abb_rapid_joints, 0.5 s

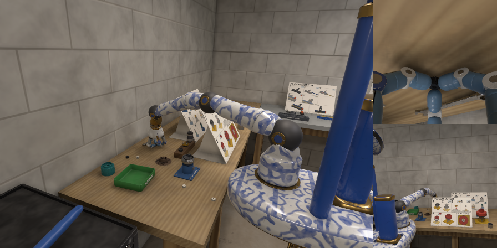R joints 23 75 22 42 -45 54 -8, 728 -246 864, 19 -32 -93, 97 23 12, 12, tips 0 -14 132, 11 7 132, -13 7 132. Torso joints 581. Base. Camera 106 794 1416, 36 -87 -32, -92 -39 3
MoveAbsJ [22.6,74.8,22.2,41.9,-44.8,54.3,-8.0], vmax, fine, tool0;
g_MoveTo 11.7;
Set_thumb [0.0,-13.7,131.8];
Set_index [11.3,7.0,131.7];
Set_middle [-12.7,6.9,132.5];
Set_torso [580.8];
Set_base [0.0,0.0,0.0];

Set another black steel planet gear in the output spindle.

MoveAbsJ [22.2,65.1,19.2,62.5,-47.1,46.4,2.8], vmax, fine, tool0;
g_MoveTo 0.0;
Set_thumb [0.0,-11.2,130.2];
Set_index [7.1,4.4,129.2];
Set_middle [-7.1,4.0,128.8];
Set_base [0.0,-0.1,0.0];
